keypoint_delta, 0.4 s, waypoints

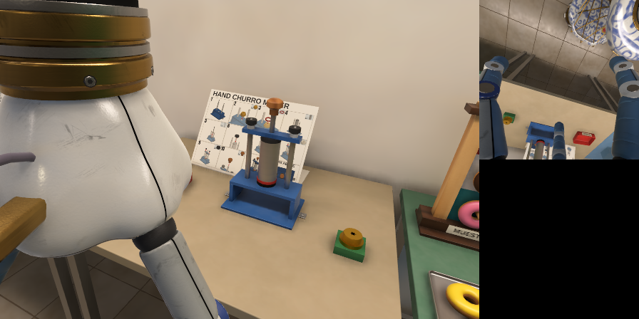R -65 176 122, 0 100 0, -84 0 55, 142, tips 0 -82 147, 71 41 147, -71 41 147. Base. Camera 511, 2 44 90, 100 -5 0

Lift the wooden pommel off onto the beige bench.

R500400500
